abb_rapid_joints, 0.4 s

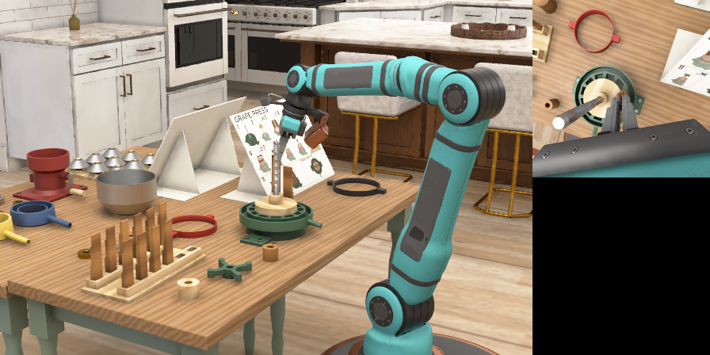R joints 28 -22 121 15 69 127, 455 -151 197, 31 11 -95, 36 -93 1, 6. Camera -358 1987 798, 35 -89 -28, -93 -37 0
MoveAbsJ [28.4,-21.9,120.7,15.1,68.8,126.8], vmax, fine, tool0;
g_MoveTo 5.9;

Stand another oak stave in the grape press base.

MoveAbsJ [28.5,-21.7,121.5,15.5,68.3,126.5], vmax, fine, tool0;
g_MoveTo 0.0;
